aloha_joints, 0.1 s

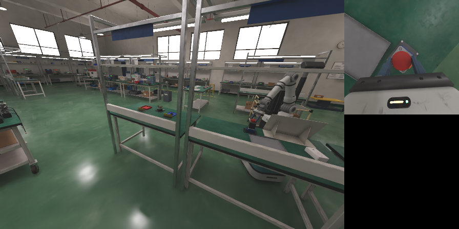R joints 71 18 127 1 13 -1, 218 -453 962, 12 -34 -93, -94 -33 0, 53. Torso joints 517. Base. Camera 1557 -1317 1492, -93 -8 -37, -10 99 3
[1.236, 0.317, 2.225, 0.012, 0.235, -0.012, 0.48, 0.517, 0.000, 0.000, 0.000]

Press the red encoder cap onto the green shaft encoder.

[1.236, 0.321, 2.219, 0.013, 0.239, -0.014, 0.40, 0.517, 0.000, 0.000, 0.000]
